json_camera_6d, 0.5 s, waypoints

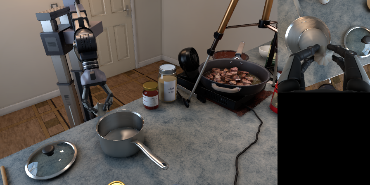R -147 61 762, 19 98 6, -95 20 -22, 18, tips 19 -17 144, 18 16 144, -18 28 146, -18 -31 147. Camera 1475, -7 -86 -50
{"arm": {"position": [-0.147, 0.061, 0.762], "rotation": [0.229, 0.013, -0.973, -0.954, 0.201, -0.222], "gripper": 0.018, "thumb": [0.019, -0.017, 0.144], "index": [0.018, 0.016, 0.144], "middle": [-0.018, 0.028, 0.146], "ring": [-0.018, -0.031, 0.147]}}

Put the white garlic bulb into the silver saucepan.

{"arm": {"position": [-0.067, 0.084, 0.717], "rotation": [0.273, -0.002, -0.962, -0.936, 0.228, -0.266], "gripper": 0.003, "thumb": [0.019, -0.016, 0.144], "index": [0.018, 0.010, 0.142], "middle": [-0.018, 0.010, 0.141], "ring": [-0.018, -0.009, 0.142]}}
